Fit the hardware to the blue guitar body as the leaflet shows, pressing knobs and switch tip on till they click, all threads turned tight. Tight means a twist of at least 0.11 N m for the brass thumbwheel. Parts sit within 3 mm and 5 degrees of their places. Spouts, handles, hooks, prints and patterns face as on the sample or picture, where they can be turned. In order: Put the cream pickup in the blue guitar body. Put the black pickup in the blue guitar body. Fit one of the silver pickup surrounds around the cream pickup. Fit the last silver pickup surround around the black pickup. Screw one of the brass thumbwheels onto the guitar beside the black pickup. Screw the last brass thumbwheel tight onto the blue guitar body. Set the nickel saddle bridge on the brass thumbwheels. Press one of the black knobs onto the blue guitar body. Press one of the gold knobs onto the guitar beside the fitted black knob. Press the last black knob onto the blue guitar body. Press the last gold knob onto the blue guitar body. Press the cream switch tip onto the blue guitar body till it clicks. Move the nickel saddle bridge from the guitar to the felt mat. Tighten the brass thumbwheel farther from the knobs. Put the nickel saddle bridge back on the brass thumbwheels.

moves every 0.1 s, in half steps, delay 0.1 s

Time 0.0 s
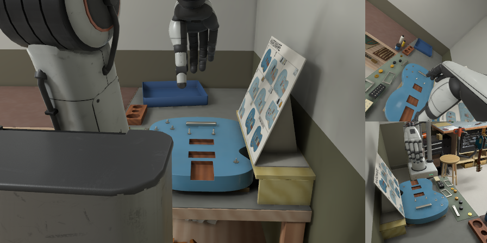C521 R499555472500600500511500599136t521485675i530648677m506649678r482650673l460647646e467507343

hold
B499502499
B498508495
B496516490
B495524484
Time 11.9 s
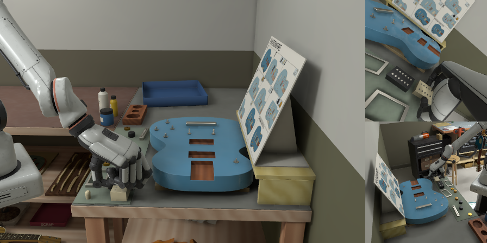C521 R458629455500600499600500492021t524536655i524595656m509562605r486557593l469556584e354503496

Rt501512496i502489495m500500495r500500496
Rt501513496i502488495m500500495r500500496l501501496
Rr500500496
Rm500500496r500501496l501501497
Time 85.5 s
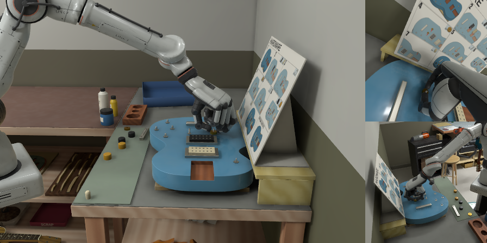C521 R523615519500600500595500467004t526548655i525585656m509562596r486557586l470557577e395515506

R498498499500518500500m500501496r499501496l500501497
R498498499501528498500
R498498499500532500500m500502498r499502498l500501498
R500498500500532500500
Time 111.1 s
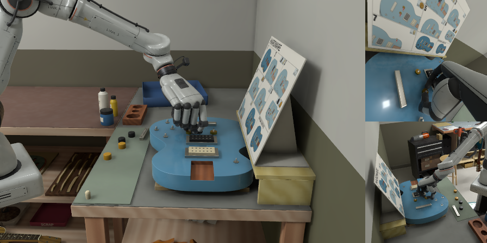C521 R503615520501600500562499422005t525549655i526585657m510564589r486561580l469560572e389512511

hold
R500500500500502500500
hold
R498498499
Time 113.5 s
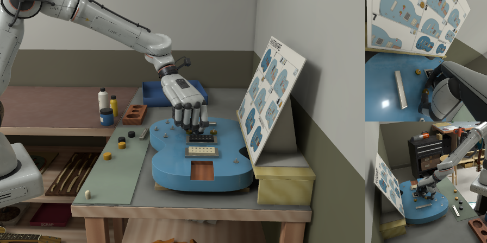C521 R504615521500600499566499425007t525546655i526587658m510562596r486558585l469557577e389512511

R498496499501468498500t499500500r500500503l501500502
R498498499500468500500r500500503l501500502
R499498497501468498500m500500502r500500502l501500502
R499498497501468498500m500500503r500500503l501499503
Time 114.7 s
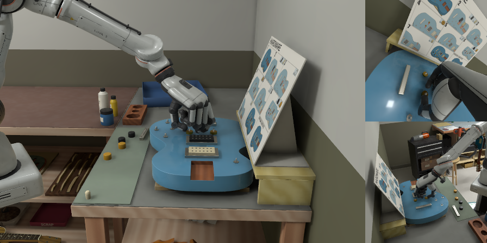C521 R506615520500600500592500462013t522541656i525588657m509562603r486558592l469555583e382508505

R483502523t503511497
R466500507t502509497
R471498486t500501500m500500501r500499501l501500501
R479498469t500497501
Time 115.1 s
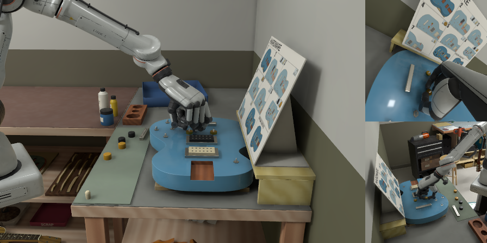C521 R503615524501600500592499462004t525551653i525590658m509562603r486558592l469555583e381508506

R475500461i500495498m500500501
R489500465i501494498
R521502472i501494498
R538500488
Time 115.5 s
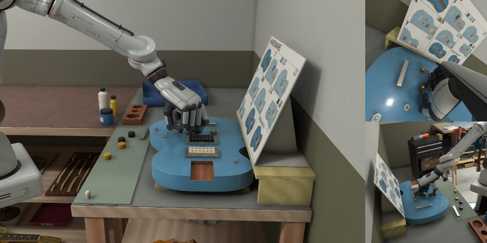C521 R501615517501600500592499461006t525547654i525587656m509562604r486557593l470555584e377507503

R526498516i500501500m500500501r500500501
R510498526l500500501
hold
Rt507506498
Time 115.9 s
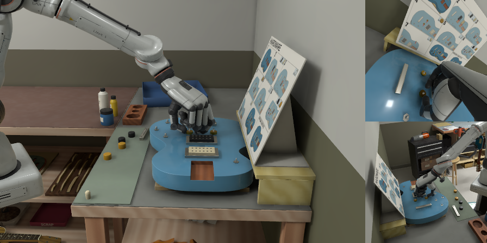C521 R505615518500600500592500461011t519542656i525587656m509562605r486557594l470555584e382508504

Rt508508498
Rt509509498
Rt509510497
Rt509511497
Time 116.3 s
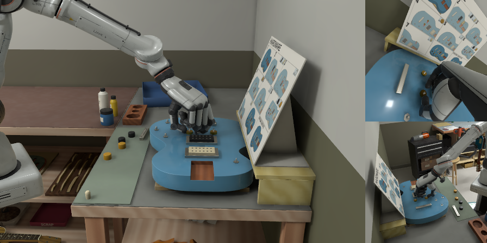C521 R505615518500600500592500462011t521542656i525587656m509562605r486557594l470555585e382508504

Rt509512496
Rt509512496
R502498505501494498500t510513496
R494498504501482498500t510514495
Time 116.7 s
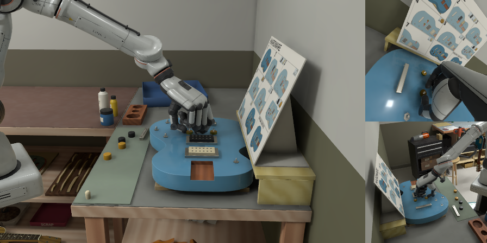C521 R505615518500600500593500462011t522542656i525587656m509562605r486557594l470555585e381508504

R491498505500472500500t509514495
R499498513500468500500
R505498513501468498500t503508496
R505496509501468498500t502507497
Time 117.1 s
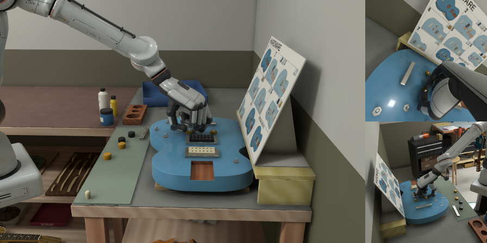C521 R503615520500600500599500483004t529549654i525587656m509562605r486557594l470555585e379507503

R506496502503476499500t497503498i500498499
Rt497508496i501491496m500500497r500501497l500501497
R504496500500498500500t497514493i502485493m500500495r500500496l501500496
Rt499517492i503485493r500500496l501501496
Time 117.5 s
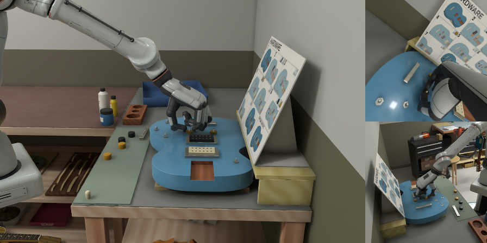C521 R504615521501600500600499497004t528548654i525585655m509562603r486557592l470556583e378507501

Rt499519491i503484492m500500495r500500496l501501496
Rm500500496r499500496
R501498498m500500496r499500496l500501497
Rm500500496r500501496l500501497
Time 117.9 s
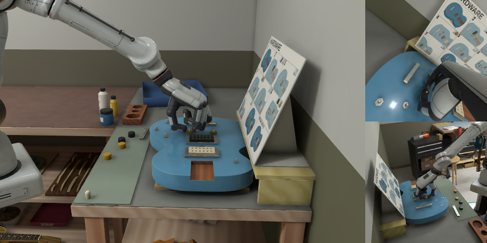C521 R504615521501600500600499496004t528548655i525584656m509562597r486557587l470557578e378507502

Rm500500496r500501496l500501497
R499498497500506500500m500500496r500501496l500501497
R499498497500520500500m500501496l500501497
R499498497500530500500r500502498
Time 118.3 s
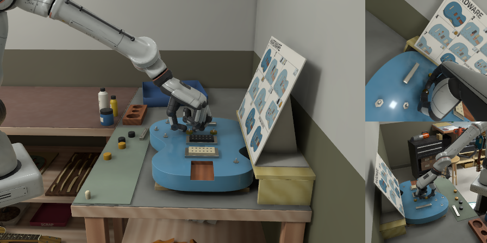C521 R504615521500600500600500493004t527548655i525584656m509562592r486558582l469558574e378507502

R499498497500532500500
R500500496500532500500m500501499r499502498
R498500495500534500500
R498498495498534499500
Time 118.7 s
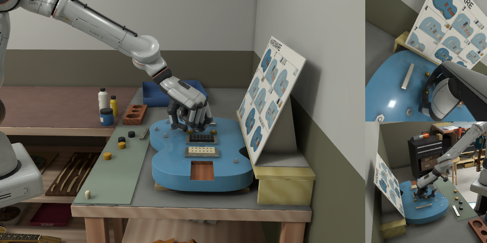C521 R504615521501600500595500470005t525548655i525584656m509563590r486560580l469559573e379507504

R498498495498534499500
R498498495500534500500t503520490r500501499
R496500494500534500500
R496500494499534502500
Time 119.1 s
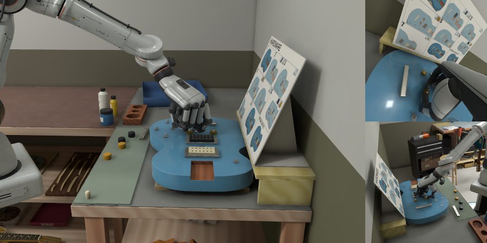C521 R504615521501600500585499447005t524548655i525584656m509564589r486560580l469559573e382509506

R496500494499534502500
R496500494499536502500t507520490
R494500493498536499500
R494500493498530499500
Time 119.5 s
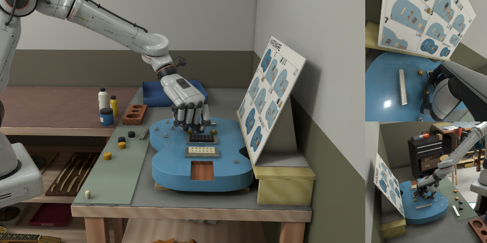C521 R505615521501600500570499429005t520548655i526584656m509564589r486561579l469559572e387511509

R498498499500490500500
hold
Rt511521489i503485492
hold
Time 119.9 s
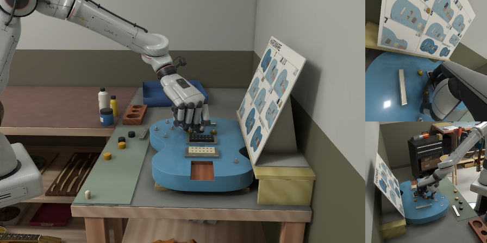C521 R504615521501600500572499431005t521547656i526584656m509564589r486561579l469559572e387511509

hold
R500500500t506513494i501491496
Rt501502499i500498499
Rt499499500i499501500
Rt499498500i499502500
R498500499t500498500
hold
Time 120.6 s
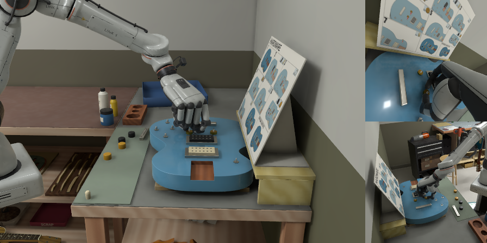C521 R504615521501600500571499430006t521547655i526585656m509564589r486561579l469559572e387511509

R498494499t501499500m500499502r500499502l500499502
R498486499t502500499i500501500m500499508r500496504l501498505
R498478499500502500500m500499508r500497508l500498504
R498474499t502498499i499503500m500500509l501498508
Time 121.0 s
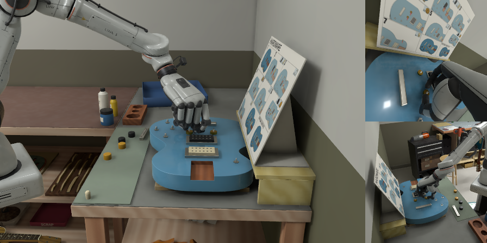C521 R504614521501600500571499430008t522545655i526586656m509563592r486559582l469558575e387511509

R494474504502508501500t501493500i499508500m500500508
R484476511502514501500t500488501i498513500m500500503r500500503l501499506
R471484522500520500500t496485508i497515508m500500503r500500503
R458494532500526500500t496486516i497516519m500500503r500500503
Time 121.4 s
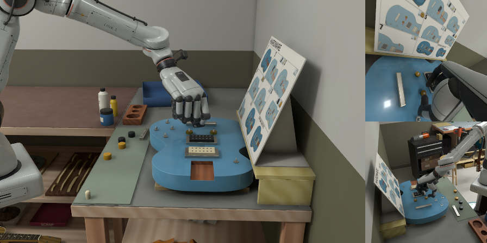C521 R503609522501600501567500426019t524539655i524595656m509562603r486557589l469555583e385510510

R450500540499528502500t499486518i499512518r500500503
R448500541499528502500t503485513i500515511r500500503
R448500541499528502500t501481506i500517504
R448500541499530502500t501485502
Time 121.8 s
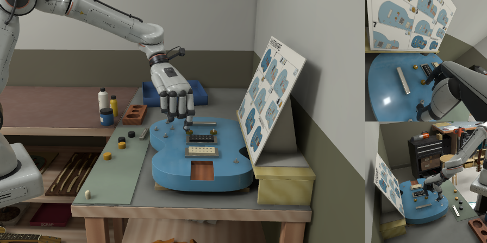C521 R494608530502600500551499414048t522519674i522615677m509562606r486557593l470555584e384510513

R448502541501530503500t495491500
R445504548501528503500t494479500
R446502544499528502500t499491500
R448500541501528503500t502498500
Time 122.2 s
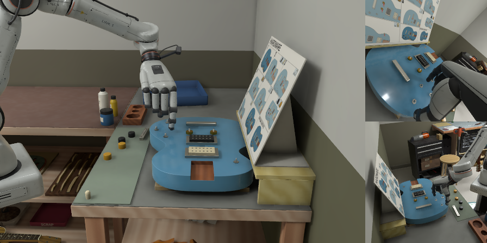C521 R483608539502600500530500405068t519506677i521628678m509562606r486557594l470555584e384511517

R448502539501528503500
R449500541501530503500
R450500540501528503500
R454504537501526503500
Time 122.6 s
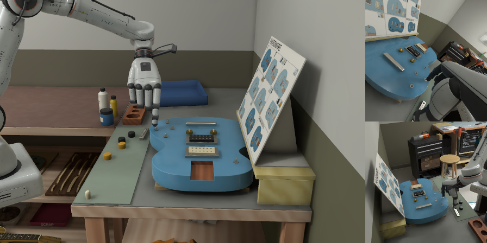C521 R472608548503600500509500400071t521504677i522631678m509562606r486557594l470555584e384513522

R465510526501522503500
R475518518501518503500
R486522507501514503500
R496522500501510503500
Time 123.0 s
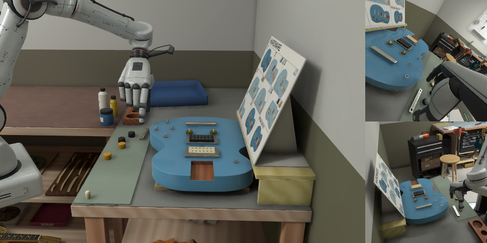C521 R464610554502600500492500400070t521504677i521629678m509562606r486557594l470555584e385514525

R499516497502508501500
R499512497500506500500
R499506497
R499506497
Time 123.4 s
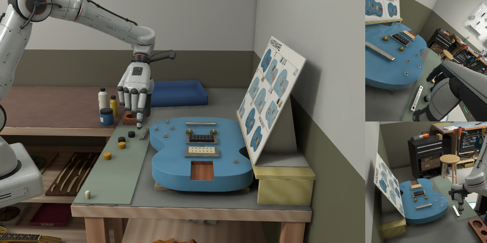C521 R464614555502600500485500401070t521504677i521629678m509562606r486557594l470555584e388516527

R499504497
R499502497
hold
R499500497
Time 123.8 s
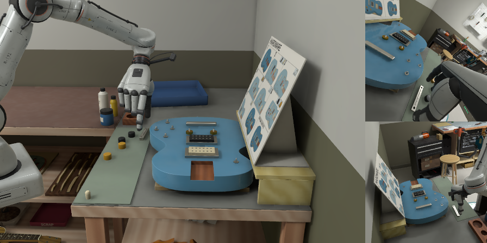C521 R464616555501600499485500401070t521504677i521629678m509562606r486557594l470555584e388516527

hold
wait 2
R498510499502500501500
R498520499
R499526497
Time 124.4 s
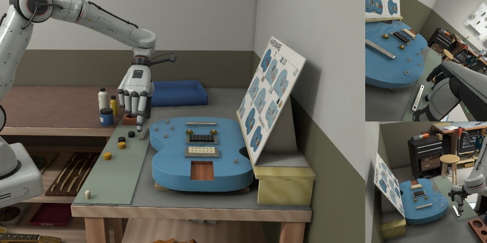C521 R464617555501600500485500401070t521504677i521629678m509562606r486557594l470555584e388516527

R499524497500498500500
R499524497
R499520497
R497518497
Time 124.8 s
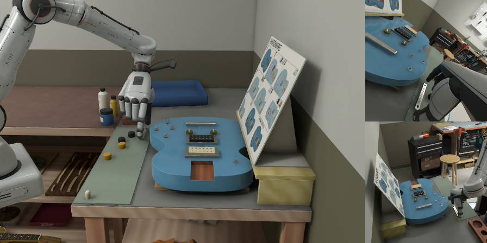C521 R464623555501600500486500401070t521504677i521629678m509562606r486557594l470555584e390518528

R499516497t500503500i500498500
R498510499t500505500i500496500
R498504499t500505500i500496500
Rt500505500i500496500
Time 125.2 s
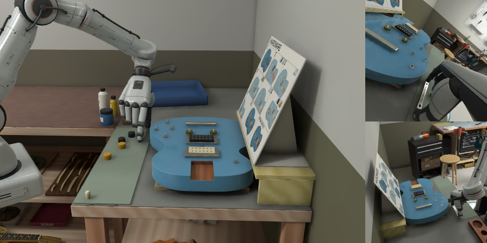C521 R464626554501600500486500401066t521507677i521627678m509562606r486557594l470555584e391518529

Rt500504500i500496500
Rt500504500i500495500
Rt500499500i500495500
Rt500503500i500497500m500500499
Rt500508500i500493500m500500496r500500497l501501497
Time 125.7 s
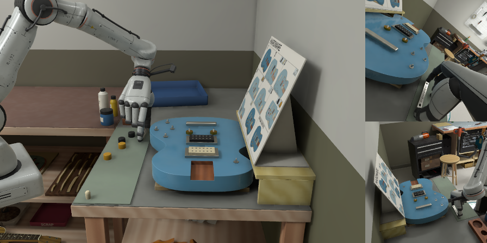C521 R464626554501600500486500401061t521510677i521624678m509562606r486557594l470555584e391518529

Rt501514500i501488500m500499495r500500496l501501496
Rm500500495r500500496
Rt501514499i501486500m500500495r500500496l501501496
Rm500500496r500500496
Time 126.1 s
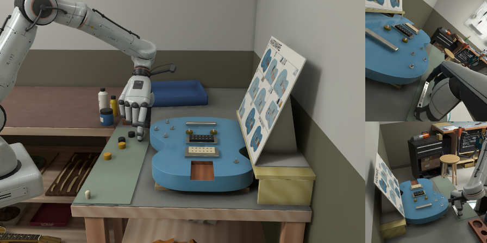C521 R464626555501600500486500401059t521512677i521623678m509562600r486557590l470556581e391518529

R499498497m500500496r500501496l501501497
R499488497501498498500m500500496r500501496l500501497
R499474497501492498500t500513500m500500496r500501496l500501497
R500448500502478501500m500500496r500501496l500501497
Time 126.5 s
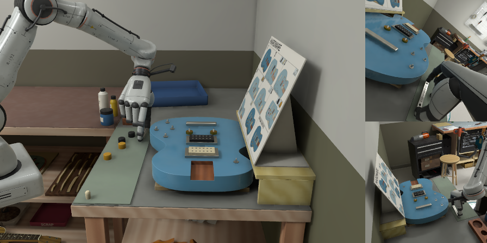C521 R464626554501600500487500401059t522513676i521623678m509562595r486558585l470558577e390518529

R501428498502462501500
R504412495500452500500m500501497r499501498l500501498
R514410488498446499500
R535424474500444500500m500502498r499502498
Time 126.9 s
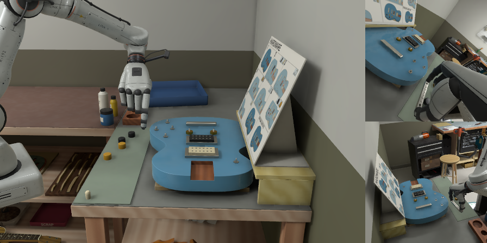C521 R464612554501600501512501401059t521512677i521623678m509562591r486559581l470559573e382512523

R558446457500444500500
R573474447500444500500
R579490443501444498500
R580498441502446496500
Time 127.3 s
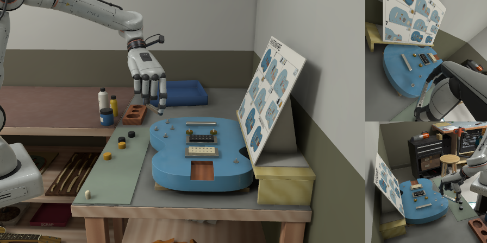C521 R476600547499600501552501415060t521512677i521623678m509564589r486560580l469559573e374507513

R579498443502446496500
R580498441500444496500
R580498441500444496500
R577498444502448494500
